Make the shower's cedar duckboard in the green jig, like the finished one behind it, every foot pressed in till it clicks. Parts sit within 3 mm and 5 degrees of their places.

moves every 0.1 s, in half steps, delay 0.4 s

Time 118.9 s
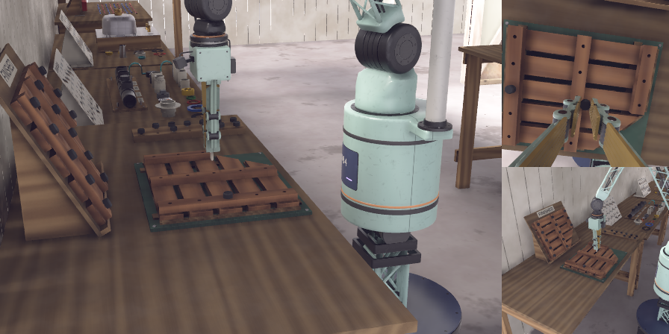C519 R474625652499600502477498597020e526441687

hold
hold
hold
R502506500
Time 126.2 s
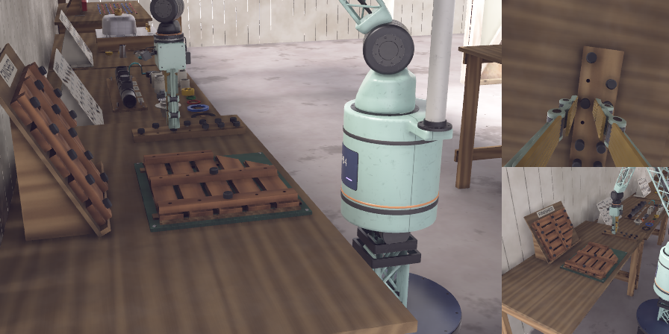C519 R437639760500600500477500597034e495453751

R500500500500500500465
hold
hold
hold
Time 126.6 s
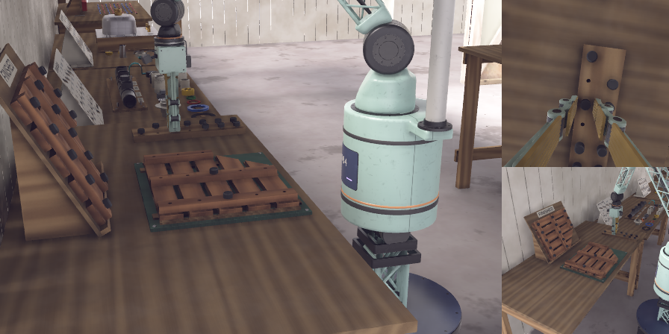C519 R437641760500600500477500597034e494453751

hold
hold
hold
hold
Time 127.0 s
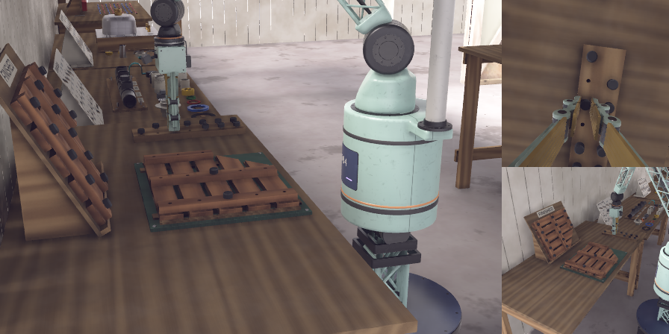C519 R437641760500600500477500597021e494453751

R500488500
R500476500
R500460500
R500450498
R503444490
R503444479
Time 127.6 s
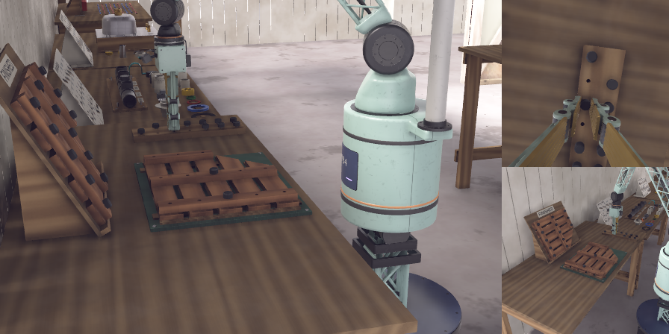C519 R437639760500600500477500597020e496452751

R506456457
R509468436
R514486413
R516496399
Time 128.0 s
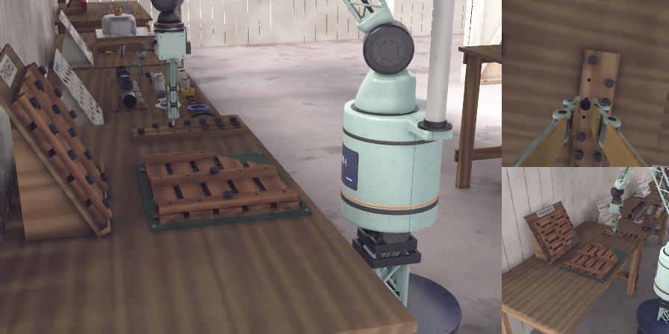C519 R437628758499600500477500597020e504446749

R517500389
R517500387
R519502386
R519502388
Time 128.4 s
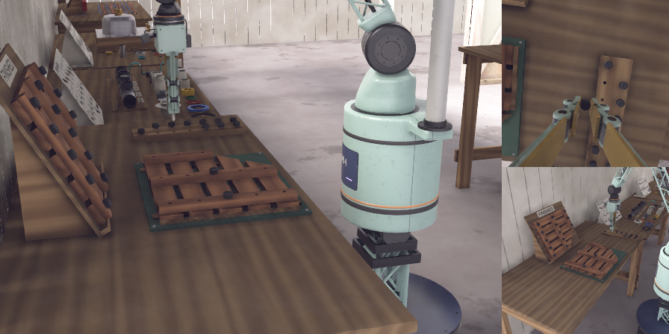C519 R440623742500600501477499597020e508442739

R519502386
R517500389
R516500395
R515502405
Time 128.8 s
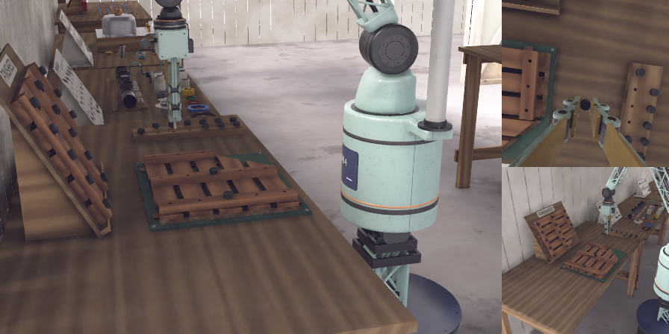C519 R443624719500600502477498597020e510442725

R514506421
R510512438
R506518459
R503522475
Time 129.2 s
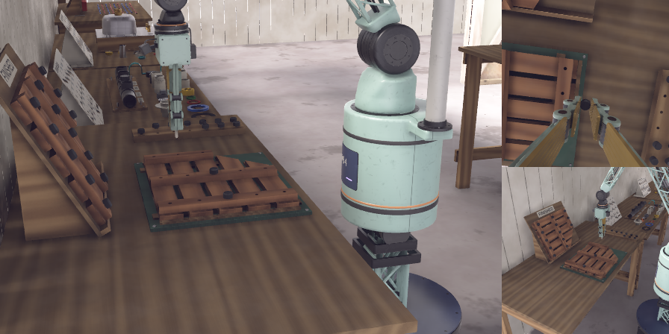C519 R447623697500600502477498597020e512442713

R501518490
R499514496
R500508500
hold
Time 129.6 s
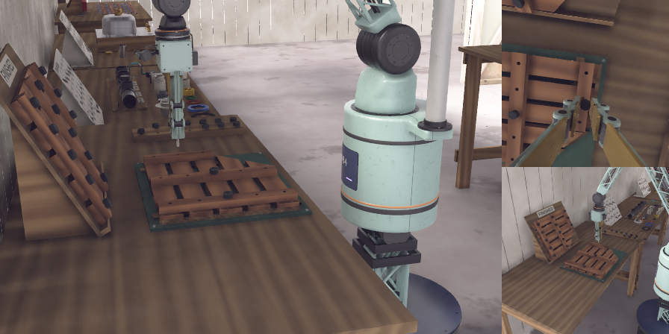C519 R448627688500600501477499597020e510444708

hold
hold
R500506500
R500514500
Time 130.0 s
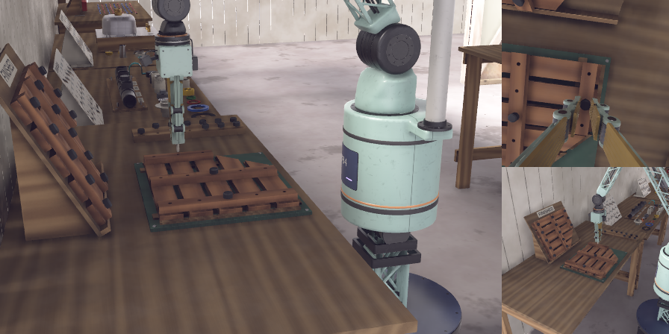C519 R448629687500600500477500597020e509445707

R500518500
R500518500
R500520500
R500524500
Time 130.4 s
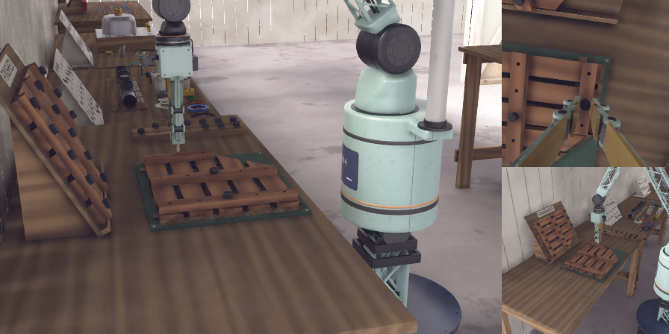C519 R448630687500600500477500597020e508445707

R500526500
R500530500
R500530500
R500534500
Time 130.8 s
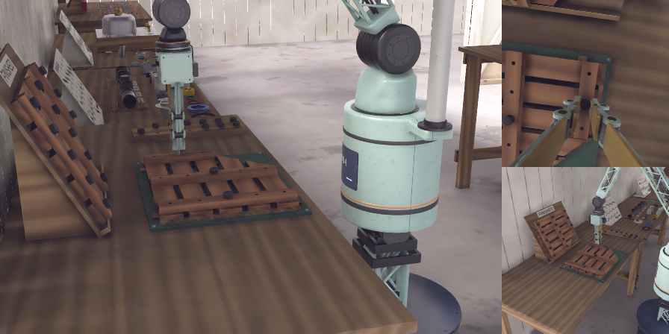C519 R448634687500600500477500597020e505447706

R500524500
hold
hold
R500510500
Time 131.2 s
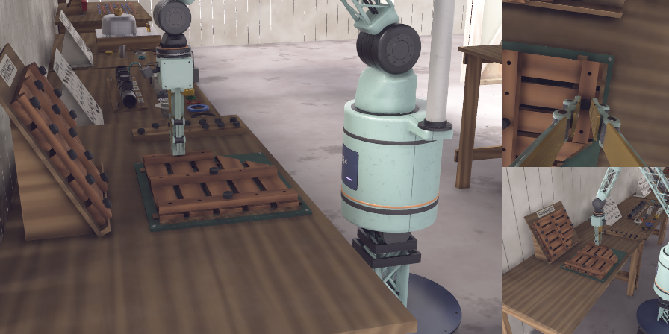C519 R448637687500600500477500597020e503449705

R500504500
R500500500
R500496500
hold
R500496500
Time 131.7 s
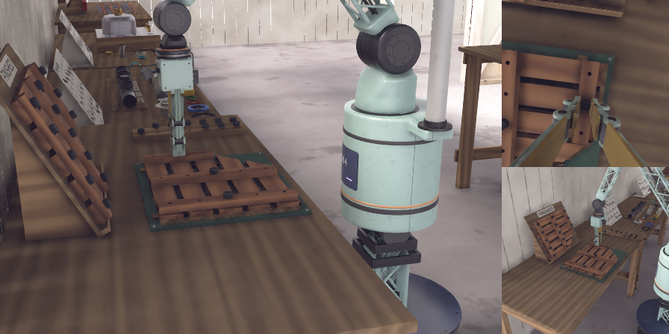C519 R448637687500600500477500597020e503449705

hold
hold
R500500500
R500502500500500500514
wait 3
